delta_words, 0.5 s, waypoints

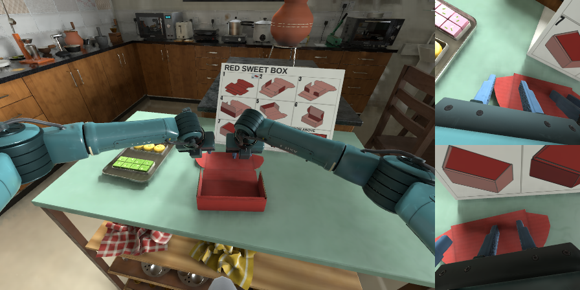R 83 427 504, 1 88 47, 100 1 -3, 36. L -58 410 508, 7 81 58, 100 -8 -1, 48. Base. Camera 445, 0 60 80, 100 0 0

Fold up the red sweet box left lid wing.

R left 1 down 8 tipnear 1 L left 2 down 9 away 1 tipright 7 close 8 B499500500
